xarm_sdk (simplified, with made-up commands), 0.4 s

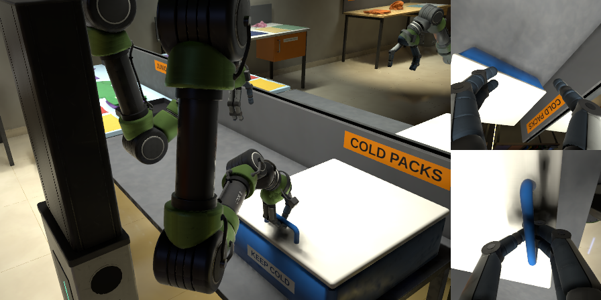R 374 -91 992, 22 0 -98, -98 1 -22, 0, tips 0 1 141, 12 3 145, -12 3 145. L 519 260 1192, 21 0 -98, 87 46 18, 92, tips 0 55 145, 12 -54 147, -12 -54 146. Base. Camera -266 -772 1644, 51 75 -42, 82 -58 -4
right.set_servo_cartesian([374.3, -91.1, 991.8, -167.3, 0.0, -90.4])
right.set_gripper_position(0)
right.move_thumb(0.0, 1.2, 141.3)
right.move_index(11.5, 3.0, 144.5)
right.move_middle(-11.5, 3.1, 144.6)
left.set_servo_cartesian([519.3, 259.8, 1191.7, 169.4, 5.7, 116.8])
left.set_gripper_position(618)
left.move_thumb(0.0, 54.8, 145.3)
left.move_index(11.5, -54.0, 146.9)
left.move_middle(-11.5, -53.9, 146.4)
base.move(0.0, 0.0, 0.0)

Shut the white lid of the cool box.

right.set_servo_cartesian([372.8, -90.8, 987.0, -167.8, 0.1, -90.4])
right.move_thumb(0.0, 16.7, 131.0)
right.move_index(11.5, -11.4, 136.6)
right.move_middle(-11.5, -11.1, 137.2)
left.set_servo_cartesian([519.0, 259.9, 1191.8, 169.4, 5.7, 116.8])
left.set_gripper_position(622)
left.move_thumb(0.0, 55.1, 145.3)
left.move_index(11.5, -54.4, 146.9)
left.move_middle(-11.5, -54.7, 146.5)
base.move(0.1, -0.1, 0.0)
